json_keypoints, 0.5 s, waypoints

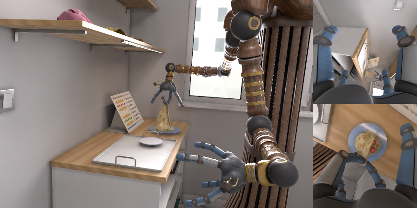R 525 -499 209, 4 13 -99, -30 -95 -14, 0, tips 0 -11 165, 127 0 172, 0 8 166, -136 0 166. L 239 560 143, 92 -31 -25, 39 62 68, 195, tips 0 110 179, 110 0 179, 0 -110 179, -110 0 179. Base. Camera 213 1417 512, 20 -97 -16, -98 -21 5
{"right": {"points": [519.9, -515.0, 327.8, 527.5, -489.8, 210.3, 521.6, -508.7, 207.6], "thumb": [0.0, -10.7, 165.1], "index": [126.7, 0.0, 171.6], "middle": [-0.2, 8.2, 165.7], "ring": [-135.6, 0.2, 166.4]}, "left": {"points": [128.8, 596.2, 173.9, 281.3, 626.6, 216.3, 196.5, 492.4, 70.7], "thumb": [0.0, 109.7, 178.9], "index": [109.7, 0.0, 178.9], "middle": [-0.4, -110.0, 178.8], "ring": [-109.8, 0.0, 178.8]}, "base": [0.0, 0.0, 0.000]}

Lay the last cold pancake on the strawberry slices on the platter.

{"right": {"points": [512.0, -543.8, 232.5, 519.7, -518.5, 115.0, 513.8, -537.4, 112.2], "thumb": [0.0, -5.1, 160.7], "index": [127.2, 0.0, 171.3], "middle": [-0.2, 0.2, 160.3], "ring": [-135.3, 0.1, 166.6]}, "left": {"points": [128.9, 596.4, 173.7, 281.5, 626.8, 216.1, 196.6, 492.7, 70.5], "middle": [0.0, -109.8, 178.8]}, "base": [0.1, 0.0, 0.000]}
